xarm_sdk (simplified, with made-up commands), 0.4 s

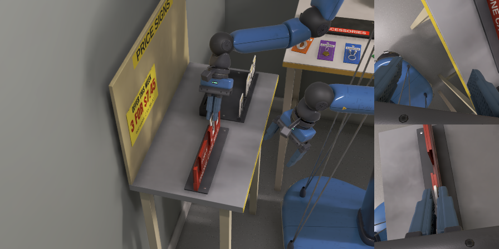R 522 89 130, 13 54 -83, 97 -22 0, 9. L 322 225 130, 38 -2 -93, 60 -76 26, 94. Base. Camera 466 1259 1246, 8 -71 -70, -100 -7 -5
right.set_servo_cartesian([522.4, 88.7, 129.6, 179.8, -34.0, 77.2])
right.set_gripper_position(84)
left.set_servo_cartesian([321.8, 225.0, 130.2, 164.5, -16.1, 42.7])
left.set_gripper_position(850)
base.move(0.0, 0.0, 0.0)

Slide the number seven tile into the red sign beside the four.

right.set_servo_cartesian([522.0, 88.1, 132.4, 180.1, -34.0, 76.9])
right.set_gripper_position(138)
left.set_servo_cartesian([321.6, 225.2, 130.3, 164.5, -16.1, 42.7])
base.move(0.0, -0.1, 0.0)
